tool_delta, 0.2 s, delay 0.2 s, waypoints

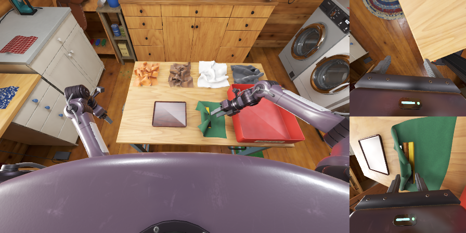R 245 664 350, -56 83 1, 83 56 0, 40. L -395 621 310, 0 100 -1, 84 0 -54, 92. Base. Head 0 63. Camera 736, 0 89 45, 100 0 0

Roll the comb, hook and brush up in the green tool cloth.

R497491491492500500500 L500500500500500499500 B500500500 E504499
